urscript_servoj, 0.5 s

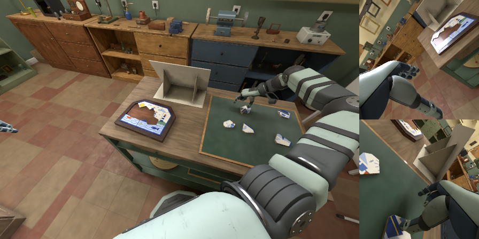R joints 147 74 16 68 47 -47 -125, 445 -539 71, 1 1 -100, 76 64 1, 44, tips 13 0 104, 13 78 106, 5 36 62, -8 34 56. L joints 169 71 47 100 80 -29 -88, 423 376 275, 1 0 -100, -87 50 -1, 81, tips 13 10 103, 18 -89 104, 3 -90 105, -11 -90 102. Torso joints 679. Base. Head -21 53. Camera 120 -28 565, 56 -22 -80, -37 -93 0
servoj([2.5721, 1.2831, 0.2841, 1.1789, 0.8266, -0.8212, -2.1891]) # right
rq_move(115) # right
set_thumb([0.013, 0.000, 0.104]) # right
set_index([0.013, 0.078, 0.106]) # right
set_middle([0.005, 0.036, 0.062]) # right
set_ring([-0.008, 0.034, 0.056]) # right
servoj([2.9455, 1.2419, 0.8166, 1.7375, 1.3991, -0.5061, -1.5430]) # left
rq_move(0) # left
set_thumb([0.013, 0.010, 0.103]) # left
set_index([0.018, -0.089, 0.104]) # left
set_middle([0.003, -0.090, 0.105]) # left
set_ring([-0.011, -0.090, 0.102]) # left
set_torso([0.679])
set_base([0.000, 0.000, 0.0000])
set_head([-0.3747, 0.9193])

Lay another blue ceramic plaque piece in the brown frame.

servoj([2.3215, 1.2046, 0.2517, 0.9298, 0.6339, -1.0952, -2.2729]) # right
rq_move(114) # right
set_thumb([0.013, 0.001, 0.104]) # right
set_ring([-0.008, 0.034, 0.055]) # right
servoj([2.9459, 1.2422, 0.8163, 1.7372, 1.3999, -0.5062, -1.5439]) # left
set_base([0.000, 0.000, 0.0001])
set_head([-0.3758, 0.9193])
